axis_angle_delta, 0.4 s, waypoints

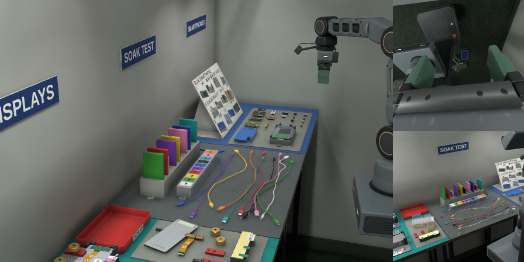R 308 -296 344, 0 0 -100, 0 -100 0, 94. Base. Camera 374 1641 802, 20 -92 -34, -98 -21 0

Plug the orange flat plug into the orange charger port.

position: 5.0 8.4 -1.5; rotation: 0.49 0.28 -0.82 17.5
base: 0.0 0.0 0.0
